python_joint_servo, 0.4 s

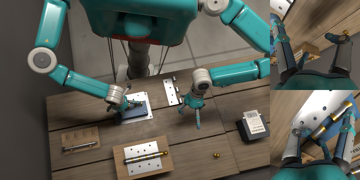R joints 76 22 -96 90 80 -61 63, 382 -22 940, -4 10 -99, 93 37 0, 27, tips 0 -20 123, 87 0 116, 0 21 123, -76 0 122. L joints 45 72 -73 134 39 -73 15, 368 298 1002, 39 4 -92, -38 92 -12, 62, tips 0 42 122, 94 0 111, 0 -34 115, -94 0 111. Torso joints 620. Base. Camera 619 85 1943, -32 -6 -95, -17 99 0
right.servo_j([1.323, 0.391, -1.670, 1.570, 1.390, -1.058, 1.097])
right.gripper.move(0.027)
right.move_thumb(0.000, -0.020, 0.123)
right.move_index(0.087, 0.000, 0.116)
right.move_middle(0.000, 0.021, 0.123)
right.move_ring(-0.076, 0.000, 0.122)
left.servo_j([0.792, 1.250, -1.271, 2.338, 0.680, -1.275, 0.254])
left.gripper.move(0.062)
left.move_thumb(0.000, 0.042, 0.122)
left.move_index(0.094, 0.000, 0.111)
left.move_middle(0.000, -0.034, 0.115)
left.move_ring(-0.094, 0.000, 0.111)
torso.move(0.620)
base.move(0.000, 0.000, 0.000)

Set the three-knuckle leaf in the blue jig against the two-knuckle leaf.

right.servo_j([1.385, 0.500, -1.661, 1.625, 1.325, -1.052, 1.104])
right.gripper.move(0.036)
right.move_thumb(0.000, -0.024, 0.123)
right.move_index(0.094, 0.000, 0.111)
right.move_middle(0.000, 0.024, 0.123)
right.move_ring(-0.094, 0.000, 0.110)
left.servo_j([0.721, 1.153, -1.367, 2.379, 0.712, -1.340, 0.304])
left.gripper.move(0.039)
left.move_thumb(0.000, 0.026, 0.111)
left.move_index(0.097, 0.000, 0.108)
left.move_middle(0.000, -0.026, 0.111)
left.move_ring(-0.097, 0.000, 0.108)
